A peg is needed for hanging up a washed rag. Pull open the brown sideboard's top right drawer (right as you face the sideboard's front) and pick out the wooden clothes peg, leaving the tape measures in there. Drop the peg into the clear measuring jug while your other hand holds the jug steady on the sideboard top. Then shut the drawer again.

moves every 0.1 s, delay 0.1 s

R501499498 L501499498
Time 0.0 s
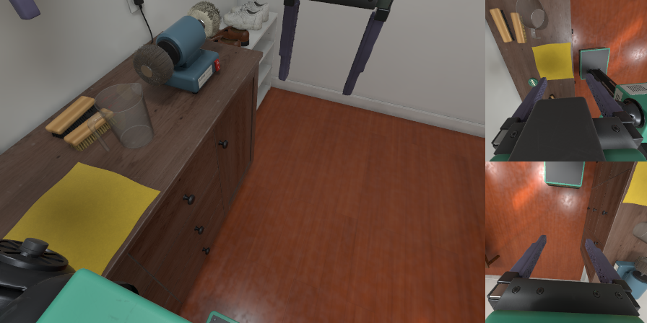C551 R523555324500600500408500538080e554509258 L432529321500600500592500462080e413504258

R501501498 L501501498
R500505499e499507501 L501505499e500506501
R500511499e499513501 L500510499e501512501
R500517498e499518500 L500516499e501517501
R501521498e501520500 L501521498e499521500
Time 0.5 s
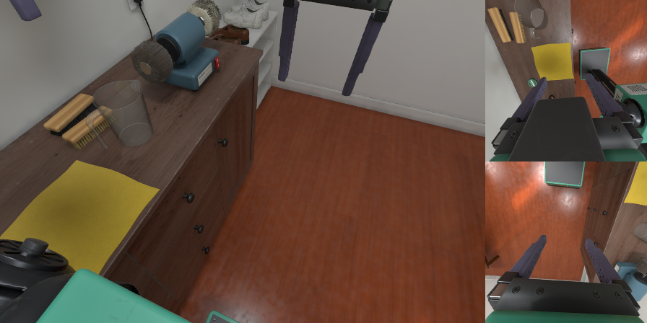C551 R523555324500600500408500538080e554508258 L432529321500600500592500462080e413503259

R501525499e502522501 L501525498e497523500
R501523499e501521501 L500523498e498522500
R501520498e500520500 L500520498e500520500
R501519498e500520500 L501518498e501519501
R501518498e499521501 L501517498e501519501
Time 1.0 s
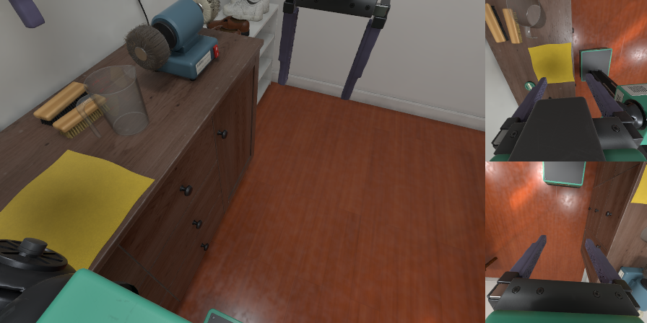C551 R523557324500600500408500538080e555508258 L432531321500600500592500462080e412504258

R501519498e499521501 L501519499e501520501
R500520498e499521501 L501520499e500521501
R500519499e499521501 L500519498e500520501
R500517499e499520501 L500517498e501519501
R501518498e499520500 L501518498e501519501
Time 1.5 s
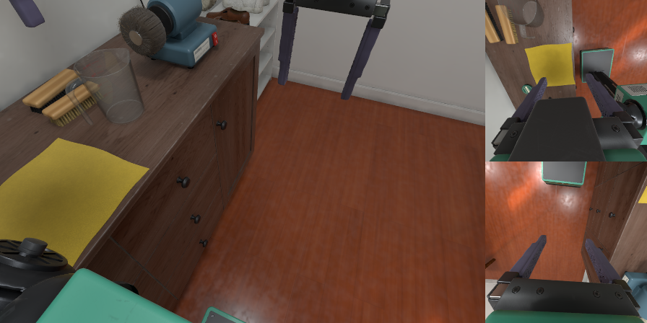C551 R523557324500600500408500538080e555508258 L432531321500600500592500462080e412504258

R501520498e500521500 L501519498e501520501
R501520499e499522501 L501519499e501520501
R500520499e499521501 L500520499e500521501
R500520498e500521500 L500520499e500521501
R500519498e500521500 L501519498e501521501
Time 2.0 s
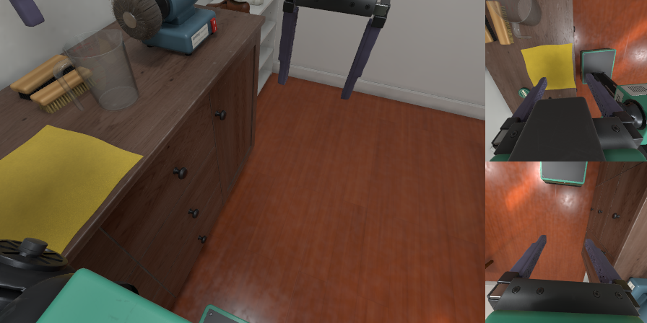C551 R523557324500600500408500538080e555508258 L432531321500600500592500462080e412504258

R501519499e499521501 L501519498e501520500
R501518499e499521501 L501518498e501519501
R501514499e497520500 L501513499e503518502
R500507498e497513500 L500507499e503512502
hold
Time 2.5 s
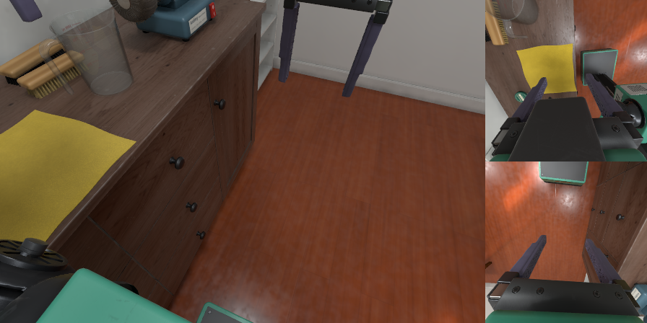C551 R523555324500600500408500538080e554508258 L432529321500600500592500462080e413504258

hold
R501500499
L501500499
hold
R499502499501499500500
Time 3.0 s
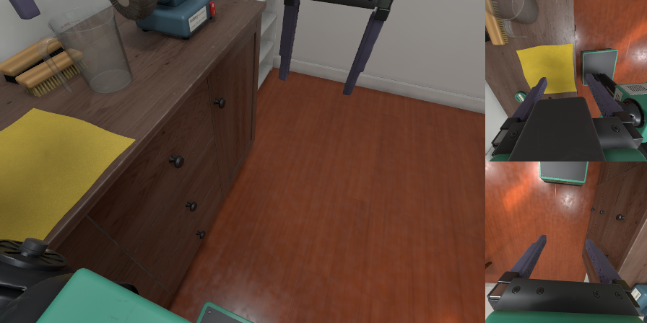C551 R523555324500600500408500538080e554509258 L432529321500600500592500462080e413504259

R495505500503496501500
R491510502505493502497
R486516504507489503500
R483520506508486504495
R481522506509485504500
